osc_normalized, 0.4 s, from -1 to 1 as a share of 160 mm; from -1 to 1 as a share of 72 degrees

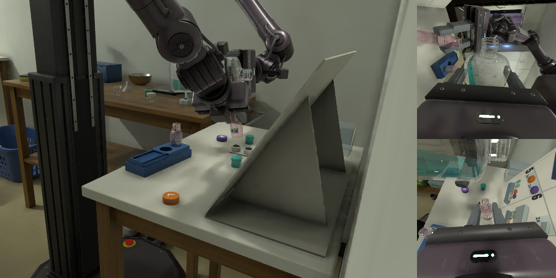R 385 59 107, -2 82 -58, 97 16 20, 26. L 328 89 193, -13 -99 -2, -11 -1 99, 82. Base. Camera 691 -599 289, -47 83 -31, 86 51 5

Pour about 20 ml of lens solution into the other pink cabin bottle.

[0.249, 0.267, 0.190, -0.027, -0.168, 0.123, 0.99, 0.003, 0.005, -0.002, 0.000, 0.000, 0.000, -0.31, 0.000, 0.000, 0.000]
